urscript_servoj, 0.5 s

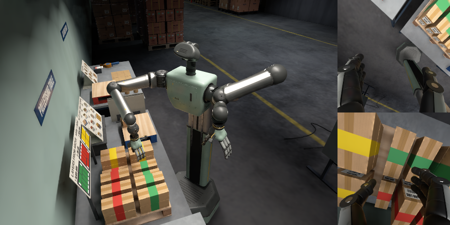R joints 90 37 -112 111 -70 -8 85, 450 -179 287, -1 -1 -100, 22 97 -1, 80, tips 0 -50 145, 23 47 147, 0 47 147, -23 47 147. L joints 4 128 9 141 -65 32 -120, 332 355 551, 0 0 -100, 0 -100 0, 126, tips 0 76 145, 23 -74 147, 0 -74 147, -23 -74 147. Torso joints 861. Base. Camera 1154 714 1364, -64 -53 -55, -62 78 -3
servoj([1.5672, 0.6535, -1.9633, 1.9413, -1.2131, -0.1433, 1.4877]) # right
rq_move(94) # right
set_thumb([0.000, -0.050, 0.145]) # right
set_index([0.023, 0.047, 0.147]) # right
set_middle([0.000, 0.047, 0.147]) # right
set_ring([-0.023, 0.047, 0.147]) # right
servoj([0.0662, 2.2312, 0.1522, 2.4544, -1.1372, 0.5590, -2.1018]) # left
rq_move(0) # left
set_thumb([0.000, 0.076, 0.145]) # left
set_index([0.023, -0.074, 0.147]) # left
set_middle([0.000, -0.074, 0.147]) # left
set_ring([-0.023, -0.074, 0.147]) # left
set_torso([0.861])
set_base([0.000, 0.000, 0.0000])

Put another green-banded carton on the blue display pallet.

servoj([1.5682, 0.2359, -1.9121, 1.7155, -1.2412, -0.0443, 1.9428]) # right
set_thumb([0.000, -0.049, 0.145]) # right
set_index([0.023, 0.048, 0.147]) # right
set_middle([0.000, 0.048, 0.147]) # right
set_ring([-0.023, 0.048, 0.147]) # right
servoj([0.0724, 2.2311, 0.1513, 2.4539, -1.1395, 0.5645, -2.1040]) # left
set_torso([0.859])
set_base([0.000, 0.000, 0.0003])
